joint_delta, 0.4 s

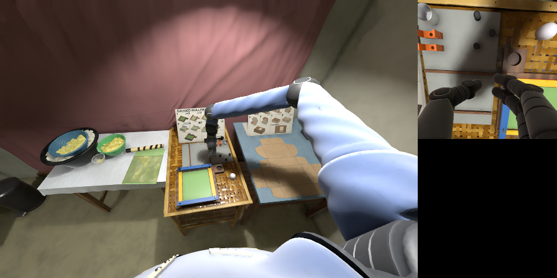R joints 85 27 -114 90 -64 -4 -26, 779 -134 115, 0 0 -100, -100 2 0, 20, tips 0 -22 176, 15 21 178, -15 21 178. Torso joints 872. Base. Camera 139 -18 935, 69 -11 -72, -16 -99 0

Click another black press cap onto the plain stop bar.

R506563491481512513415500t500501500i500500500m500500500 B500500500
